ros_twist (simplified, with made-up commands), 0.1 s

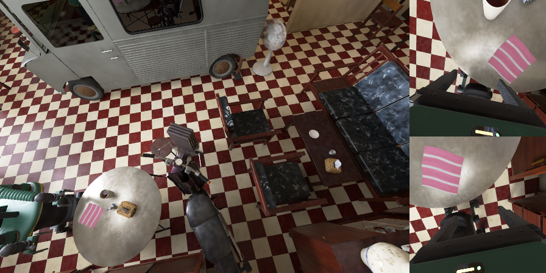R 371 -255 818, 0 0 -100, 0 -100 0, 110. L 496 60 805, 0 0 -100, 0 -100 0, 110. Base. Camera 1818 -178 2235, 1 40 -92, 98 -16 -6

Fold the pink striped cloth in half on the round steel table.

right_twist: {linear: {x: -0.001, y: -0.004, z: -0.005}, angular: {x: 0.00, y: 0.00, z: 0.00}}
right_gripper: {position: 0.110}
left_twist: {linear: {x: -0.002, y: -0.002, z: -0.005}, angular: {x: 0.01, y: 0.00, z: 0.00}}
left_gripper: {position: 0.110}
cmd_vel: {linear: {x: 0.000, y: 0.000}, angular: {z: 0.00}}
